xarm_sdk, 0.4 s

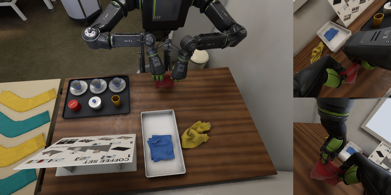R 442 -55 135, 11 16 -98, 97 19 15, 0, tips 15 37 125, 23 49 125, 5 50 126, -12 47 122, -28 49 110. L 442 13 136, -31 -2 -95, -92 25 29, 0, tips 17 -37 124, 23 -51 126, 4 -49 125, -12 -47 121, -28 -49 109. Base. Camera 896 -193 802, -44 5 -90, 9 100 1
right.set_servo_cartesian([441.9, -55.4, 134.6, 171.6, -7.9, 102.2])
right.set_gripper_position(0)
right.move_thumb(14.6, 36.9, 124.9)
right.move_index(22.8, 49.4, 125.3)
right.move_middle(4.6, 50.0, 125.7)
right.move_ring(-12.3, 46.9, 121.8)
right.move_little(-28.0, 48.7, 109.5)
left.set_servo_cartesian([441.8, 13.0, 136.2, 162.8, -5.7, -103.4])
left.set_gripper_position(0)
left.move_thumb(16.8, -37.0, 124.4)
left.move_index(22.8, -50.7, 125.8)
left.move_middle(4.3, -49.2, 125.2)
left.move_ring(-12.4, -47.0, 121.5)
left.move_little(-27.7, -49.0, 109.4)
base.move(0.0, 0.0, 0.0)

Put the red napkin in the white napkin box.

right.set_servo_cartesian([445.9, -58.4, 132.4, 171.8, -8.2, 102.2])
right.move_thumb(17.5, 60.4, 115.4)
right.move_index(20.2, 37.7, 120.3)
right.move_middle(4.4, 43.5, 122.6)
right.move_ring(-12.3, 47.6, 121.8)
right.move_little(-27.9, 48.7, 109.5)
left.set_servo_cartesian([445.9, 10.4, 134.4, 162.4, -5.5, -103.4])
left.move_thumb(17.3, -56.8, 116.7)
left.move_index(20.1, -38.4, 120.6)
left.move_middle(4.6, -43.6, 122.3)
left.move_ring(-12.4, -47.1, 121.5)
left.move_little(-27.6, -48.7, 109.4)
base.move(84.6, -53.8, 0.1)
